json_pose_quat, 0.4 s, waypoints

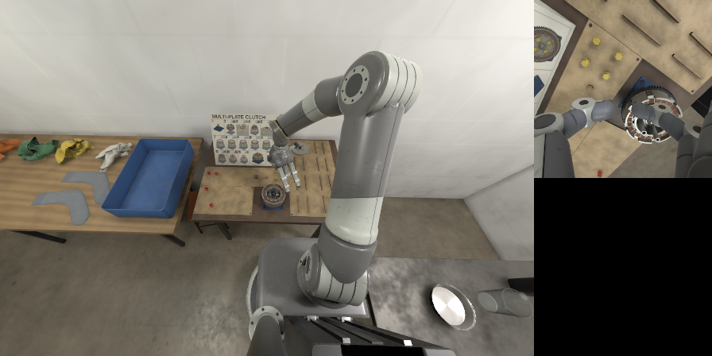R 536 110 128, -4 -2 -100, -85 -52 4, 20, tips 0 -23 158, 30 123 159, 0 21 161, -30 124 157. Camera 10 159 875, 55 1 -84, 3 -100 0
{"arm": {"position": [0.536, 0.110, 0.128], "rotation": [0.016, 0.872, -0.489, -0.011], "gripper": 0.020, "thumb": [0.000, -0.023, 0.158], "index": [0.030, 0.123, 0.159], "middle": [0.000, 0.021, 0.161], "ring": [-0.030, 0.124, 0.157]}}

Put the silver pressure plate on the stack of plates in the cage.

{"arm": {"position": [0.670, 0.030, 0.128], "rotation": [-0.002, 0.731, -0.682, 0.000], "index": [0.030, 0.125, 0.156]}}
